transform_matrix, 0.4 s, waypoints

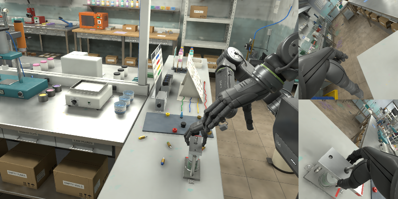R 461 -83 141, -1 -1 -100, 99 -15 -1, 48, tips 13 9 105, 20 69 105, 5 69 105, -9 35 47, -18 35 43. L 486 300 455, 0 0 -100, -100 0 0, 81, tips 13 10 103, 18 -89 104, 3 -90 105, -11 -90 102, -24 -88 86. Base. Camera 665 771 719, 0 -91 -41, -100 -3 5
right matrix: 0.154 0.988 -0.010 0.461 0.988 -0.154 -0.005 -0.083 -0.007 -0.009 -1.000 0.141; gripper: 0.048; thumb: 0.013 0.009 0.105; index: 0.020 0.069 0.105; middle: 0.005 0.069 0.105; ring: -0.009 0.035 0.047; little: -0.018 0.035 0.043
left matrix: 0.000 -1.000 -0.002 0.486 -1.000 0.000 0.000 0.300 0.000 0.002 -1.000 0.455; gripper: 0.081; thumb: 0.013 0.010 0.103; index: 0.018 -0.089 0.104; middle: 0.003 -0.090 0.105; ring: -0.011 -0.090 0.102; little: -0.024 -0.088 0.086
base: 0.000 0.000 0.000

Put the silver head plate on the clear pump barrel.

right matrix: 0.153 0.988 -0.009 0.461 0.988 -0.153 -0.005 -0.083 -0.007 -0.009 -1.000 0.126; gripper: 0.033; thumb: 0.012 0.022 0.104; index: 0.020 0.063 0.105; middle: 0.005 0.063 0.104; ring: -0.009 0.036 0.047
left matrix: 0.000 -1.000 -0.002 0.485 -1.000 0.000 0.000 0.300 0.000 0.002 -1.000 0.455
